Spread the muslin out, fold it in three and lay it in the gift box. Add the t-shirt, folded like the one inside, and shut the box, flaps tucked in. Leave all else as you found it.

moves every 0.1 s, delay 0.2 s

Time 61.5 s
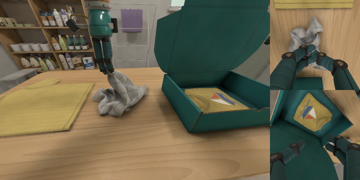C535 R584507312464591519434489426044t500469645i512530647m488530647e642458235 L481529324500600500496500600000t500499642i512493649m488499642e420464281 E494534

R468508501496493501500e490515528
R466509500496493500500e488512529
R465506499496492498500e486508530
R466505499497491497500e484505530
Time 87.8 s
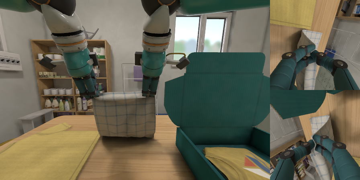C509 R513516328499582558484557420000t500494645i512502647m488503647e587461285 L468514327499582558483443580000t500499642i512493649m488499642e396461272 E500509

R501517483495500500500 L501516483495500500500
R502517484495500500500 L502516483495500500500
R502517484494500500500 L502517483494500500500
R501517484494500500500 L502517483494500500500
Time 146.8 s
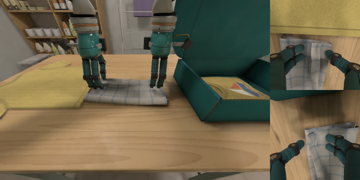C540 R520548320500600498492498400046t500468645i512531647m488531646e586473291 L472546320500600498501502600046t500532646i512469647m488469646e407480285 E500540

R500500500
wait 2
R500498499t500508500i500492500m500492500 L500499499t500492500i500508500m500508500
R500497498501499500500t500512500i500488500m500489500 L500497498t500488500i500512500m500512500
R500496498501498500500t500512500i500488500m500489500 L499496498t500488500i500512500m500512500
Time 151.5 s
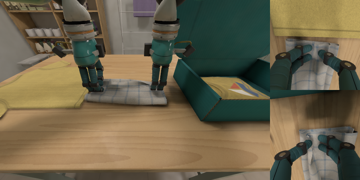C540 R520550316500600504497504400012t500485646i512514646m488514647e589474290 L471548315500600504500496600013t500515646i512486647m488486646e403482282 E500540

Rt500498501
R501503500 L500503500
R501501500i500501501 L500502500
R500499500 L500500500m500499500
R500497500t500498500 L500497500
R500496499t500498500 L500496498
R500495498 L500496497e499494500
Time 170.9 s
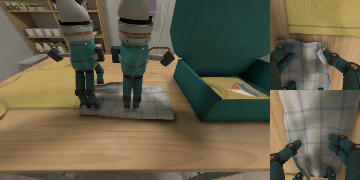C540 R500548302493599509499509400059t500461646i512538647m488538647e577476293 L473549307500600500501500600062t500526645i512447646m488447647e403482282 E500540

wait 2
R500503500
R500504500
R500504501
R500504501
hold
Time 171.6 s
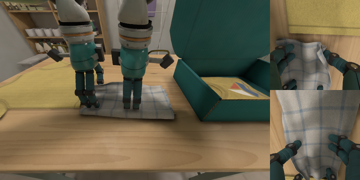C540 R500550302493599508499508400059t500461646i512537646m488537647e577476293 L473549308500600500501500600062t500526645i512447646m488447647e403482282 E500540

Ri500500501
hold
Ri500501502m500501500 L499501499
L499499500502500500500
L499496502504500500500
L500494503504500500500
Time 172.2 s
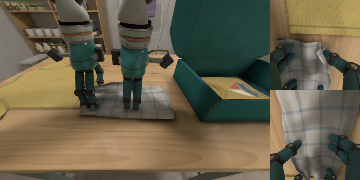C540 R500550302493599508500508400059t500461646i512537646m488537647e577476293 L473549307500600500501500600062t500526645i512447646m488447647e403482282 E500540

L500495505503500500500
L500498507503500500500
L500499509
L500499509501500500500
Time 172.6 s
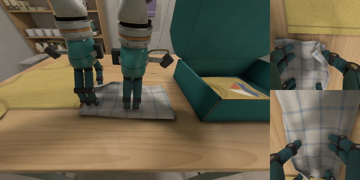C540 R500549302493599508500508400059t500461646i512537647m488538647e577476293 L473547309500600505501495600063t500526645i512446647m488446647e402481282 E500540

L500500508501500500500
L499500508
L499500508501500500500
L500500508
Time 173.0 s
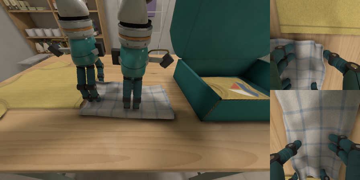C540 R500549302493599508500508400059t500461646i512537647m488538647e577476293 L473546312500600507501493600063t500526645i512446647m488446647e403481282 E500540

L500500508
Ri500501501 L500500509
L500500509
L500500508
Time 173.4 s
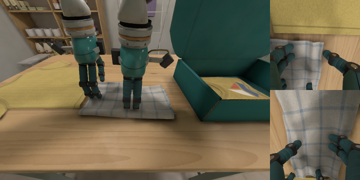C540 R500549302493599508500508400059t500461646i512537647m488538647e577476293 L472546316500600508501492600063t500526645i512446647m488446647e403480283 E500540

L500500508
L499500508
L499500508
L500500508
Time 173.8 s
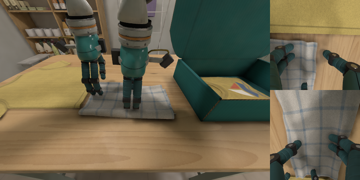C540 R500549302493599508500508400059t500461646i512537647m488538647e577476293 L472546319500600508500492600063t500526645i512446647m488446647e405480284 E500540

L500500508
L500500508
L500500509
L500500509
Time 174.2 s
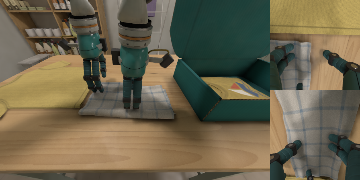C540 R500549302493599508500508400059t500461646i512537647m488538647e577476293 L472546323500600508501492600063t500526645i512446647m488446647e406480284 E500540

L500500508
L500500508
L500500508
Ri500502501 L500500508
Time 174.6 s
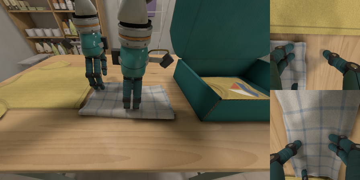C540 R500549302493599508500508400059t500461646i512537647m488538647e577476293 L472546326500600508501492600063t500526645i512446647m488446647e407480285 E500540

L499500508
L499500509
L500500509
L500500508
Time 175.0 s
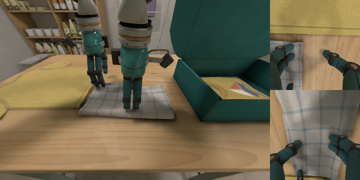C540 R500549302493599508500508400059t500461646i512538647m488538647e577476293 L472546330500600508501492600063t500526645i512446647m488446647e409480286 E500540

L500500508
L500500508501500500500
L500500506
L500500504
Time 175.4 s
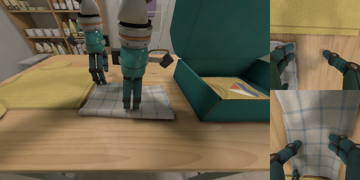C540 R500549302493599508500508400059t500461646i512538647m488538647e577476293 L472546333500600508501492600063t500526645i512446647m488446647e410480287 E500540

hold
hold
hold
R501498500500498499500 L500496499499502500500
R503491500500496498500i500501501e499489502 L500491497499504500500
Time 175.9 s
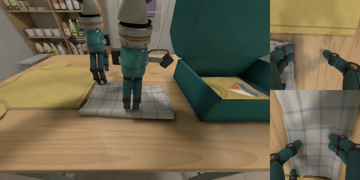C540 R500549302493599508500508400059t500461646i512538647m488538647e577476293 L472546334500600509501491600063t500526645i512446647m488446647e411480287 E500540

R504484500500493497500 L501487494499507501500
R506480499500489497500i500499499 L502486490498511501500
R508484499499486497500 L502489488498514501500
R509490500498486497500i500499499 L502494489498514501500
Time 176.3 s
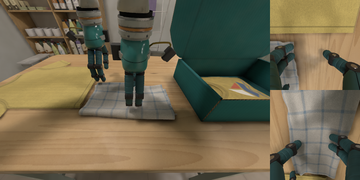C540 R501546302496600507506507400060t500461646i512539647m488538647e577472293 L473542333500600508507492599063t500526645i512446647m488446647e411477287 E500540

R506496500499491498500 L501498493498509500500
L500500498499503500500
hold
hold
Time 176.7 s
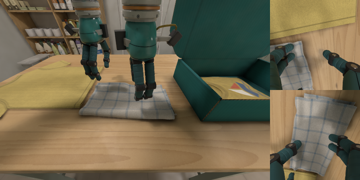C540 R504541301498600505524506403059t500461646i512538646m488538647e578468293 L473538329500600505525495597063t500526645i512446647m488446647e409475287 E500540

R504498500499493499500t500504500i500496500m500496500 L500499495500506500500t500504501i500504500m500503500
R508496499498486498500t500505500i500495500m500495500 L501497490499513501500i500512500m500511500
R510495499498484498500t500505500m500495500 L501497488498516501500i500512500
R511496499499484499500t500505500i500495500m500495500 L501498488498516501500i500512500m500511500
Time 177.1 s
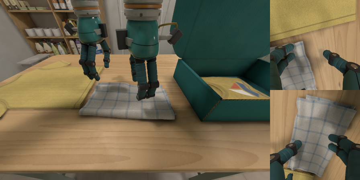C540 R505540301499600505531505405056t500463646i512536646m488536647e579468293 L473538327500600505531495595063t500528645i512448647m488448647e409475287 E500540

R510497499499484499500t500501500i500499500m500499500 L501499488499516500500i500512500m500511500
R510498499499484499500t500506498i500495499m500495499 L501499488499516500500i500512500m500512500
R509499499499484499500t500503500i500497500m500497500 L500499488499516500500i500510500m500511500
R509499499499485499500t500507499i500495499m500494499 L500499488499516501500t500495498i500502499m500502499
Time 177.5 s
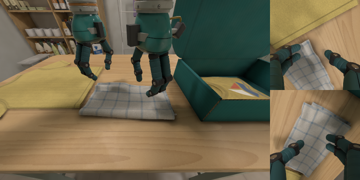C540 R510538301500600503553503415047t500467646i512532646m488532647e583466292 L474537322500600503553497585051t500530646i512463647m488461647e407474286 E500540

R508500499499485499500t500500501i500499501m500499501 L500500488499516501500t500500499i500503500m500503500
R508500500499485499500 L500500489499516500500t500501500i500502500m500503500
R507500500499485499500 L500501489499516500500
R507500499499485500500m500501500 L500501489499515500500
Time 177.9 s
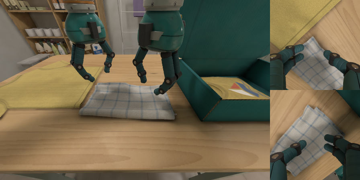C540 R514538301500600502572501430039t500472645i512528646m488528647e586465292 L474537317500600502572499569042t500528645i512469646m488468647e406474285 E500540

R507501499499486500500 L500501489499516500500e497496499
R506501499499486500500 L500500489499516500500
R506500499499486500500e505496498 L500500490499516499500
R506501500500486500500e505495498 L500501490499516499500
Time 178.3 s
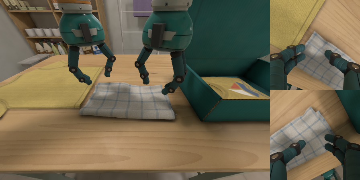C540 R517538300500600501585500448041t500470646i512529647m488529647e589464291 L474537312500600501587499550042t500530645i512471646m488471647e404473284 E500540

R505501500500486501500 L500501490500516499500
R505502499500486501500 L500502489500516499500
R505502499500486501500 L500502490500515499500
R505502499500486500500 L500502490500516500500
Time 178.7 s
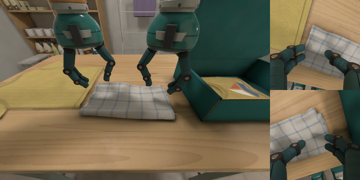C540 R519538300499600500594501467041t500470646i512529647m488529647e591463290 L474537307502600500596498528042t500530645i512471646m488471647e402472283 E500540

R504502500500487500500 L500502491500516500500
R504503500500488501500 L500502491500515499500
R503503500500491501500 L499502493500511499500
R502502500500494501500 L500502495500507499500
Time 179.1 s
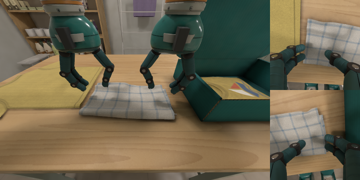C540 R521539300498600500599502487041t500470646i512529647m488529647e594463289 L474538303503600500600497504042t500530645i512471646m488471647e401473283 E500540

L500501498499504500500
R500500500500499500500
L500500500500500500500
hold
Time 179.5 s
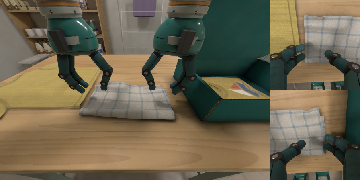C540 R522540300497600500600503495041t500470646i512529647m488529647e595464288 L474538301503600499600497494042t500530645i512471646m488471647e400473282 E500540

R500501499
R501503499 L500503501
R503506499 L499506502
R504509499 L498510502
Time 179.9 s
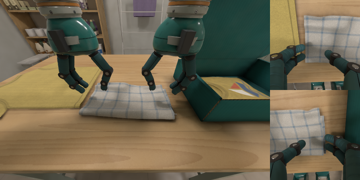C540 R522540300497600500600503495041t500470646i512529647m488529647e595464288 L474539301504600500600496494042t500530645i512471646m488471647e400473282 E500540

R504511498 L498512502
R504513498 L498513501
R503513499 L498513501
R502514500 L499514500
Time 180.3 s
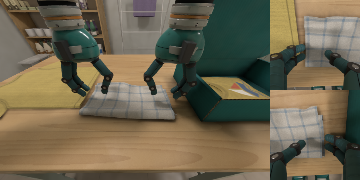C540 R523544299497600500600503495041t500470646i512529647m488529647e596466288 L473543302504600499600496494042t500530645i512471646m488471647e400475282 E500540

R500513500 L500513500
R500510500 L500510500
R500506500 L500506500
R500503500
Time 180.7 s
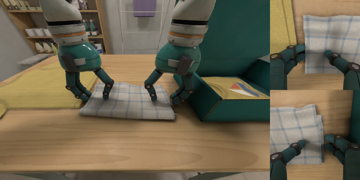C540 R524550299497600500600503495041t500470646i512529647m488529647e596469287 L473549302504600499600496494042t500530645i512471646m488471647e400478281 E500540

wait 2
R499502500t500505500i500494500m500495500 L501504500500500499500t500495500i500505500m500505500
R498502500 L502504500
R497502501t500505500 L503504500t500495500
R498502501t500505500i500494500m500495500 L503504500t500495500i500505500
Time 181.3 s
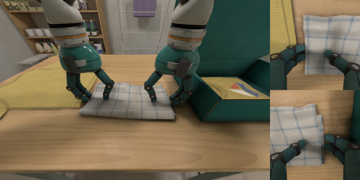C540 R524551299497600500600503495041t500471646i512528647m488529647e596470287 L473549303503600500600497494042t500530645i512471646m488471646e400479281 E500540

R498502501t500505500i500494500m500495500 L502504500t500495500i500504500m500505500
Rt500505500i500494500m500495500 L502504500t500495500i500504500m500500501
R499502501t500506500i500494500m500495500 L502504500t500495500i500505500m500499500
R498502500t500506500i500494500m500495500 L502504500t500495500m500499500
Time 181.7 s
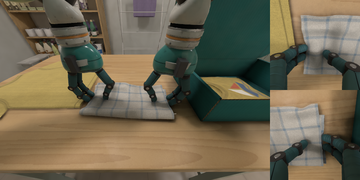C540 R523550299497600500600503495030t500476646i512522647m488524647e595470288 L474549303504600500600496494033t500525646i512477646m488473646e401479282 E500540

Rt500506500i500494500m500495500 L502504500t500494500i500505500
R499503501t500506500i500494500m500495500 L502504500i500505500m500500501
R499503501t500501499i500493499m500495500 L502504500t500494500i500505500
R499503500i500493499m500495500 L501504500t500494500i500505500
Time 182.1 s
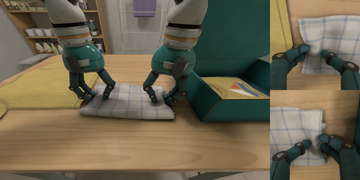C540 R522550299496600500600504495020t500481646i512516647m488518647e595470288 L475549303504600500600496494028t500521646i512481647m488471646e401479282 E500540

Ri500494500m500495500 L501504500t500494500i500505500m500501500
R499502501i500495500m500495500 L502505500t500499500i500505500
Rt500499501i500494500m500495500 Lt500500499i500505500m500501499
Ri500494500m500495500 Li500505500m500501500
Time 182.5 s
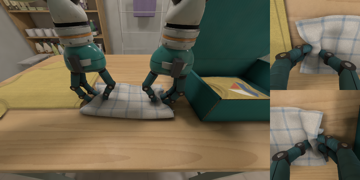C540 R521551299496600500600504495013t500482645i512510647m488513647e594471288 L476549303504600500600496494022t500516646i512487647m488469647e402479282 E500540

R499502500i500494500m500495500 L499504500i500506500
Rt500499500i500494499m500495500 Li500506499m500500501
Rm500494500 Li500506499m500499500
Rm500494500 Lt500501500i500506499
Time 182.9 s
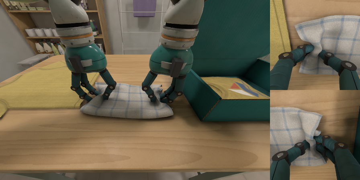C540 R521550299497600500600503495009t500481646i512506648m488508647e594471289 L476549303504600500600496494019t500516645i512491647m488470646e402479283 E500540

Ri500497499m500496500 Li500506499
Rt500509497i500492496m500494497 Li500506499
Rt500517494i500486493m500489494 Li500502499m500500501
Rt500522490i500482490m500485491 Lt500492497i500507496m500506499
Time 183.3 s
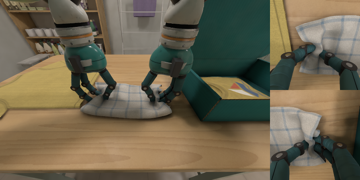C540 R521550299497600500600503495007t500480645i512503647m488503647e594471289 L476549303504600500600496495019t500517645i512494647m488470646e402479282 E500540

Rt500520491 Lt500484494i500513494m500512498
Lt500479491i500517491m500517496
Ri500485492
Lt500483492i500519491m500509497
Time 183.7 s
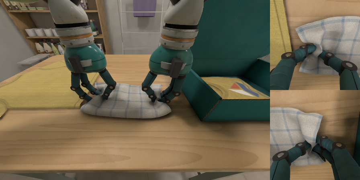C540 R521551299496600500600504495000t500484644i512500646m488501645e593471289 L476549302504600500600496495014t500515644i512495647m488473646e402479282 E500540

Lt500485493
Lm500504499
Li500520491
Lt500485493
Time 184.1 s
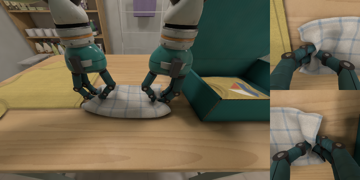C540 R520551299496600500600504495000t500484644i512500646m488501645e593471289 L476549302504600500600496495002t500509642i512495647m488485643e402479282 E500540

Lm500504499
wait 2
R501500500 L500502500499500501500i500521490m500504499
R500499500499500499500 L500501500
R500497501499500498500 L500499500500500502500t500484493
R499496500 L500497499
R499495500 L501495500m500505499
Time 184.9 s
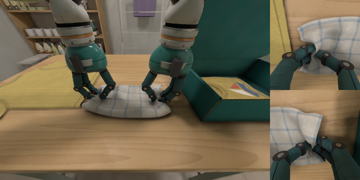C540 R520550299497600500600503495000t500484644i512499646m488501645e593470289 L476549302503600500600497495002t500509643i512495647m488486643e403479283 E500540

R499495500 L501494500t500484492i500522489
R499495500 L501495500
R499495500 L501495500t500484492m500505498
R499495500 L501495499m500506498
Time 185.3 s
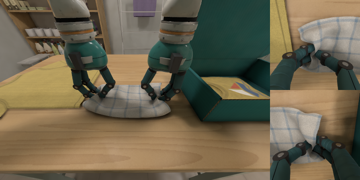C540 R520548299498600500600502495000t500484644i512499646m488501645e592469289 L476547302502600500600498495001t500508643i512494648m488486644e403478283 E500540

R500495500 L500495499t500484492
R500495500500499499500t500518492 L500495499
R499495501 L501495500500499501500
R499495501 L501495500
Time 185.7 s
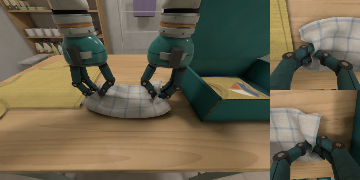C540 R520546299498600500600502495000t500484644i512499646m488501645e592468289 L476545302502600500600498495000t500508643i512494648m488487644e403477283 E500540

R500495501 L501495500
R499495500500499500500 L501495499500499500500
R499495500 L500495499
R499495501500499499500 L500495499499499501500
